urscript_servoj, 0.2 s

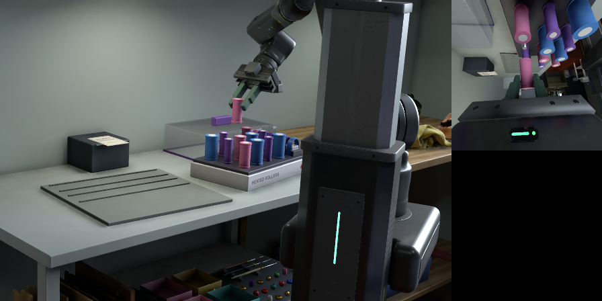R joints -43 53 57 40 99 53, 384 429 178, -74 19 -65, -24 -97 0, 27. Torso joints 417. Base. Camera -1404 -274 514, 90 37 -23, 39 -92 6
servoj([-0.7497, 0.9271, 0.9997, 0.7057, 1.7342, 0.9212])
rq_move(192)
set_torso([0.417])
set_base([0.000, 0.000, 0.0000])

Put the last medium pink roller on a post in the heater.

servoj([-0.7508, 0.9420, 1.0083, 0.7018, 1.7149, 0.9070])
rq_move(254)
set_base([0.000, 0.000, -0.0002])
